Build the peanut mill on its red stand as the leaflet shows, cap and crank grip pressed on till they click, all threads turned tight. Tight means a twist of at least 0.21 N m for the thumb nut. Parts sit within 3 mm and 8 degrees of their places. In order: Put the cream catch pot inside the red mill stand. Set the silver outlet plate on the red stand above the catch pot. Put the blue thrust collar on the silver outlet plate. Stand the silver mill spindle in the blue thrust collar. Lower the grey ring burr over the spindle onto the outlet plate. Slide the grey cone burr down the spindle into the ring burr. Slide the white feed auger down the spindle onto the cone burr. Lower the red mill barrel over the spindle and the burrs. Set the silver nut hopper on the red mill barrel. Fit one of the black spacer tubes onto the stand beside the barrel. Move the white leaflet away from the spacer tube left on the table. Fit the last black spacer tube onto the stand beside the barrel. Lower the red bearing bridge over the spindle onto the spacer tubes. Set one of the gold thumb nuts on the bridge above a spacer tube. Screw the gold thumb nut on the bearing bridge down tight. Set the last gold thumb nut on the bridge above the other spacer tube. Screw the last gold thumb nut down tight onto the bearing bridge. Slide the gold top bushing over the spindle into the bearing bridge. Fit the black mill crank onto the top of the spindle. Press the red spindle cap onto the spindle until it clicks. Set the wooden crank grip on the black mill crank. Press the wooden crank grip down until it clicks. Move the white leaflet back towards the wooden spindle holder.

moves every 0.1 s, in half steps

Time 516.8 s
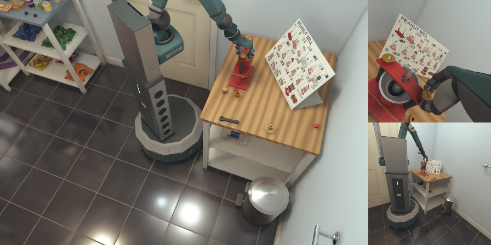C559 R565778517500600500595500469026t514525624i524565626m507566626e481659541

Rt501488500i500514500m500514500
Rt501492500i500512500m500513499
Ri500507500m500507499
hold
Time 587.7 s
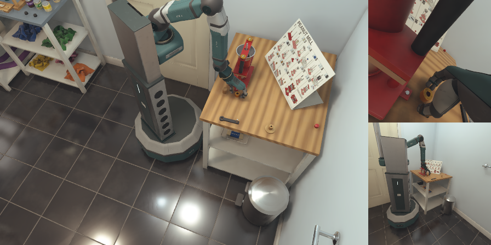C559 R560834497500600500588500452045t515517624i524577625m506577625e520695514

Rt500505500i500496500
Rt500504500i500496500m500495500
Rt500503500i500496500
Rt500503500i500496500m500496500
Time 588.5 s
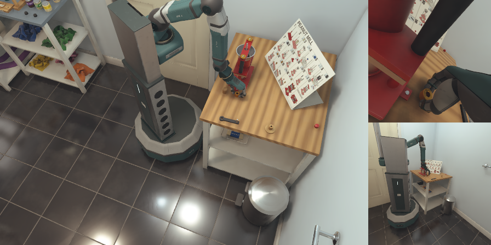C559 R560834497500600500588500452025t515526624i524566625m506566625e520695514

Rt500499500i500496500m500501500
Rt500503499i500500499m500499499
Rt501508498i500499499m500497498
Rt501510497i499498499
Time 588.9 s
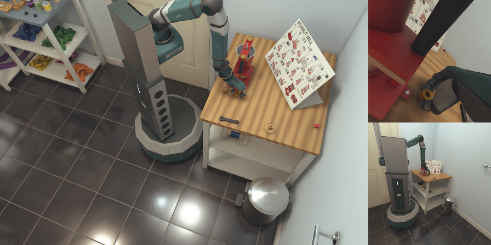C559 R560834497500600500588500452024t515527624i524566625m506565625e520695514

Rt501507499m500497499
Rt500506499
hold
hold
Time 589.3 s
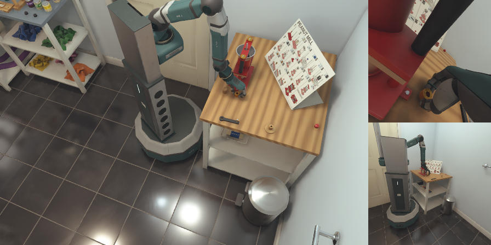C559 R560834497500600500588500452023t515528624i523566625m506565625e520695514

R500478500t500507498m500496499
R500452500i500496499
R502424501500498500500
R500406503t500508498
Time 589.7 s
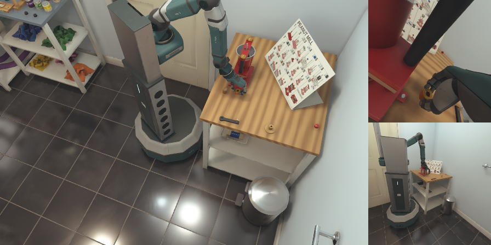C559 R560826497500600500588500452023t515528624i524566625m507565625e516687517

R500394503t500509498m500495498
R500392503i499496499
R501392506
R504392508500498500500
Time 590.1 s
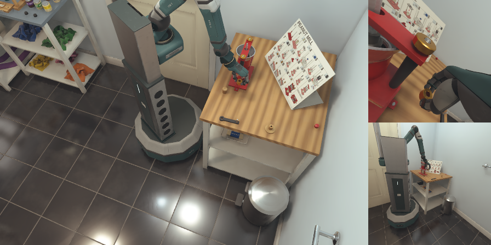C559 R560804497500600500588500452022t515528624i524566625m507565625e501671525

R504392512500496500500
R504392515
R506394519502494501500
R509396526500492503500
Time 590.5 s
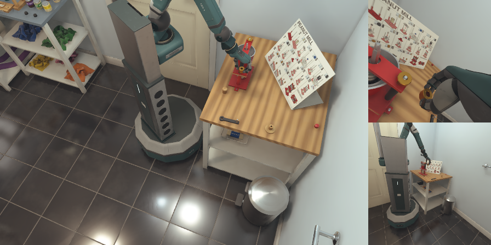C559 R561782500500600500589500455022t515528624i523566625m507565625e484661535

R513402541500490500500
R517410556500486500500
R523428575502482501500
R528444588502478501500
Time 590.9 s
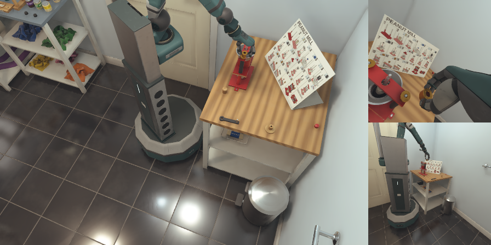C559 R564764511500600500593500464022t515528624i523566625m507565625e472657543

R531464595500476500500
R531480595500476500500
R525494582500480500500
R520500565500484500500
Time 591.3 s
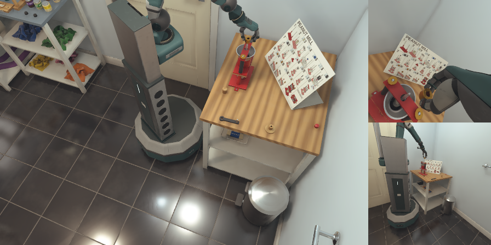C559 R569759528500600499598500479022t515528624i523566625m507565625e469656546

R511506540
R504510518
R501510506
R502508504
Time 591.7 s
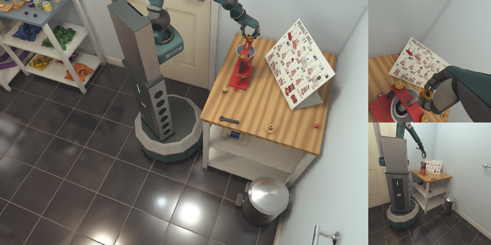C559 R571760533500600500599500483022t515528624i523566625m507565625e471656546

R500504503500500500500
hold
hold
hold
R500514500
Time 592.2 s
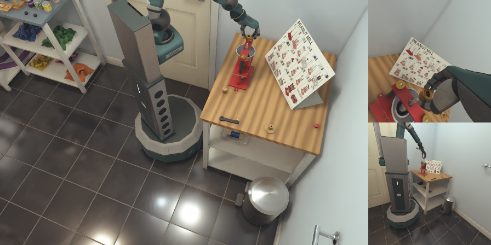C559 R571761533500600500599500483022t515528624i523566625m507565625e471656546

R502528501
R502532501
R500526500
R497520500
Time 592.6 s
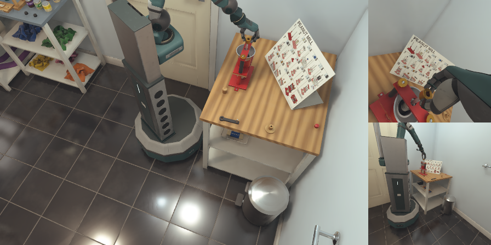C559 R571766533500600500599500483022t515528624i523566625m507565625e475657546

R497518500
R500512500
hold
hold
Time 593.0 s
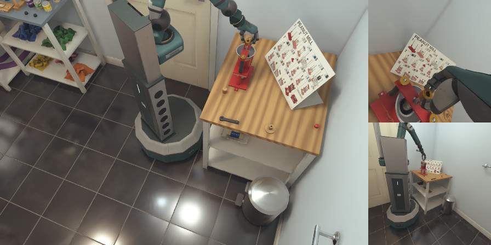C559 R571769533500600500599500483022t515528624i523566625m507565625e477658545

hold
hold
R500516500
R498532499
R498540499
